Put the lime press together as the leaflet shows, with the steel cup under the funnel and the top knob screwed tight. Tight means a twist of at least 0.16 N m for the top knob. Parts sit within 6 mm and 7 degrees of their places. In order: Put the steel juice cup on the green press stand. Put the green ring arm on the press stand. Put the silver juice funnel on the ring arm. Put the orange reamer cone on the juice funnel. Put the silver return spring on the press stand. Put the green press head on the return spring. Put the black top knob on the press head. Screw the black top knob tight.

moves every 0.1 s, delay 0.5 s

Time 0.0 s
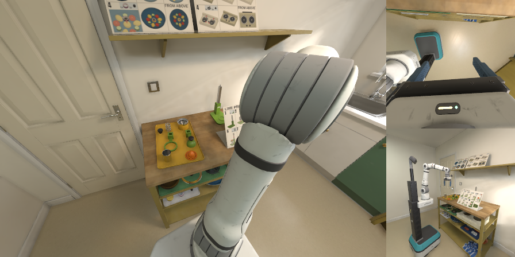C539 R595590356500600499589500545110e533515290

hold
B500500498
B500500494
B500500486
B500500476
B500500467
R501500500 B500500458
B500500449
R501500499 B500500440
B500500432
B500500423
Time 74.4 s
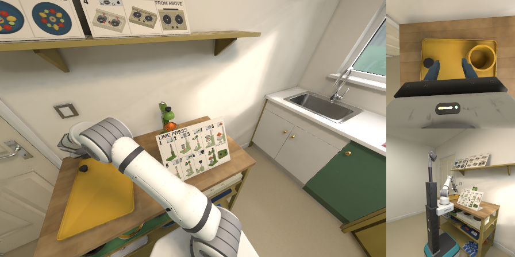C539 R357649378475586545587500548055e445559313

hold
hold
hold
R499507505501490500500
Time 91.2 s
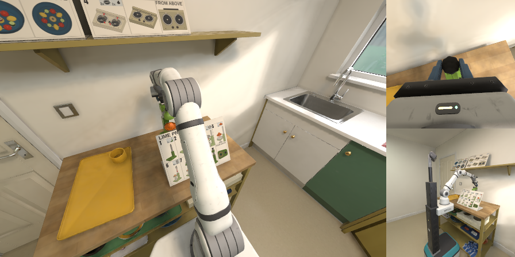C539 R451600455490581557598499519041e495538337

R500503498501527501500
hold
hold
R500499499500500500500
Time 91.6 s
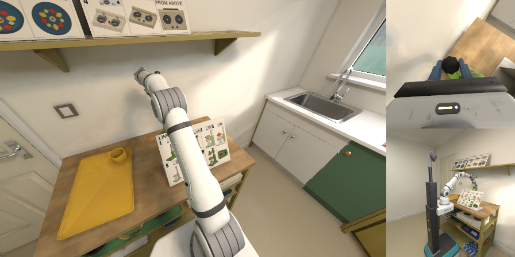C539 R452600454527582551589499455041e484547342

hold
hold
hold
hold
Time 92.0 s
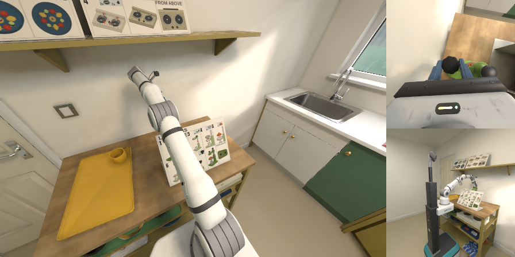C539 R453600454541582541571500430041e476563350

R500500499500500500512
R499502499500501500500
R499502499500501501500
hold
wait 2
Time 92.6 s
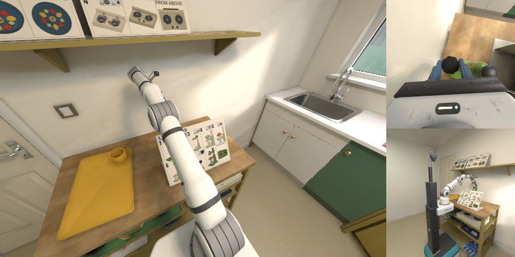C539 R453600454541582541572500430041e476563350

R500500500500495500500
R499500501500483500500
R500499500500469500500
R499498500500456500500
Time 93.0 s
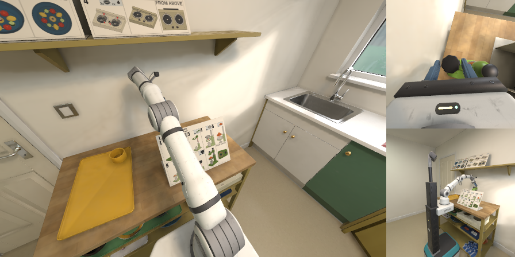C539 R452600454540582541571500430053e476563350

R497499500500450500500
R497499500501452500500
R498499500501456501500
R498499500501461501500
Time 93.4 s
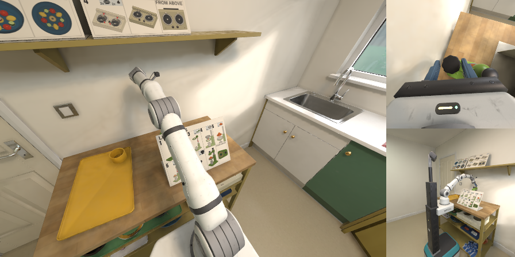C539 R452601454534582546581500441053e478558348

R499499500500464500500
R498499500500465500500
R498499500500464500500
R499500499500461500500
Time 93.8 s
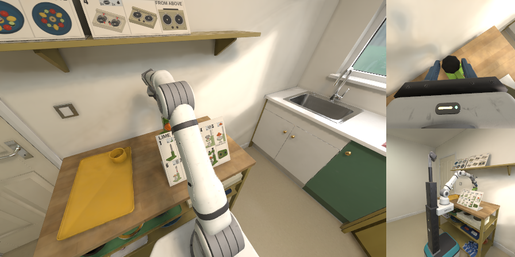C539 R451601455503582557600499495053e490541338

R498500498500456500500
R497501498501450500500
R498500498501450500484
R499501498500457500500
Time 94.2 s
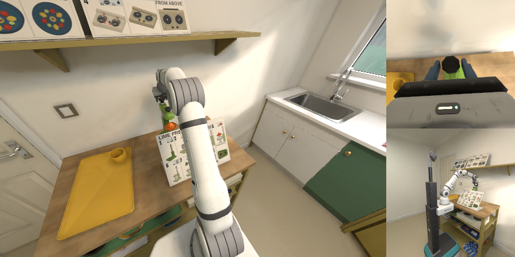C539 R450600454471582549586500551053e498538338

R500501497500469500500
R500501498500484500500
R501501500500501500500
R501501501500517500500
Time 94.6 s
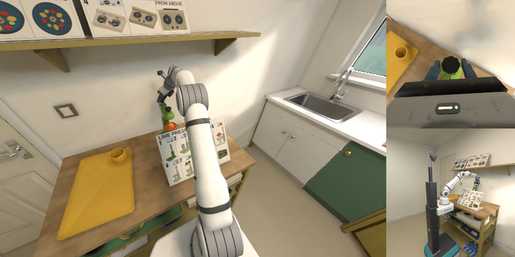C539 R449600454448582523540500592053e502545348

R501501502500532500500
R502502502499545499500
R502502502499551499500
R503502501499548500500
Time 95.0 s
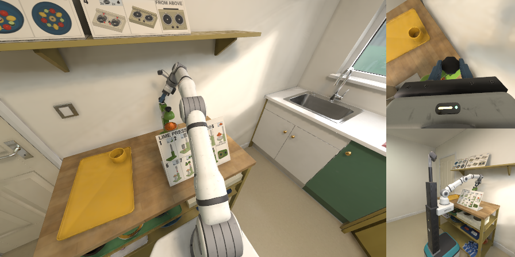C539 R449600453442582502505500600041e502562360

R503502501498543500500
R502502500498538500500
R502502499498536501500
R502502499499535501500
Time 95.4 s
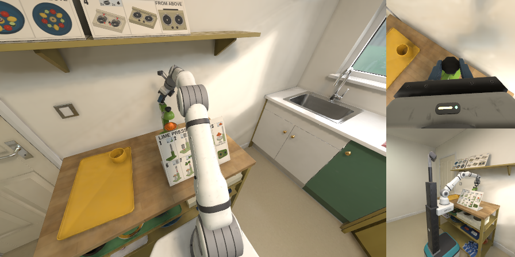C539 R449600454447581525542500591041e502547349

R502502499499536501500
R502502498498539501500
R502503498498544501500
R502503498499550501500
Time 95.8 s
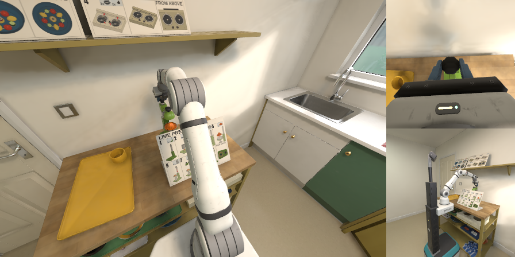C539 R450600455472582550587499549041e498538338

R502503497500550501500
R501503497501543501500
R500503498501530501500
R499503498500515501500
